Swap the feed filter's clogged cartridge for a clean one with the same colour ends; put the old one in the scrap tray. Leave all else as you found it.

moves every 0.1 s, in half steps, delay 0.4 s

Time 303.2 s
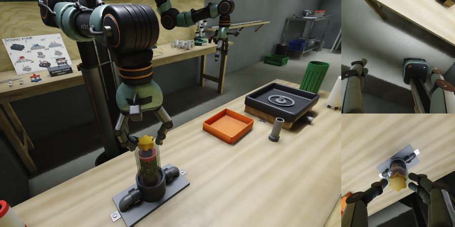C531 R488569329500600499401500489043t500469645i512530647m488529647e433503387 L574565507500600500449500414126t500575645i512426647m488426647e504519544

Rt500505500i500495500m500495500
Rt500505499i500496499m500497499
Rt500516494i500488496m500488496
Rt500526488i500480492m500480492
Rt500529486i500478491m500478491
R498496502500494500500i500477491m500477491
R498496502500456500500m500478492
R498496502500416500500
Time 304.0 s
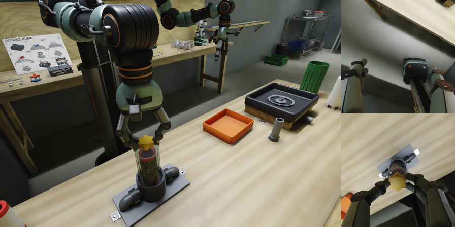C531 R488569329500600500401500489029t500477646i512523647m488522646e433503387 L574565507500600500449500414126t500575645i512426647m488426647e504519544

R498496502500392498500
R498496502500390498500
R498494502500390500500
R498496502500388500500 L498498502
R500496502500386500500
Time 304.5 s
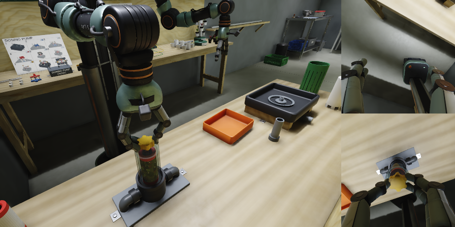C531 R488569329500600500412499452027t500478645i512522646m488522646e433503387 L574565507500600500449500414126t500575645i512426647m488426647e504519544

R500494502500390500500
R500494502500390500500
R498496504500390500500
R498496504500390500500
R498496504502386500500
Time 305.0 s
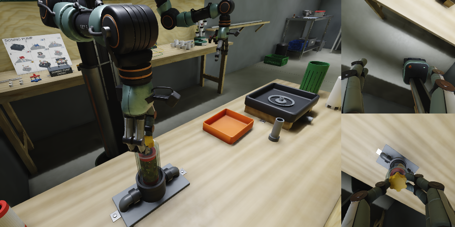C531 R488569329500600500492500400027t500478645i512522646m488522646e433503387 L574565507500600500449500414126t500575645i512426647m488426647e504519544

R498494504502386500500
R498494504500388500500
R498496504500388500500
R498496504500386500500
R498494504500388500500
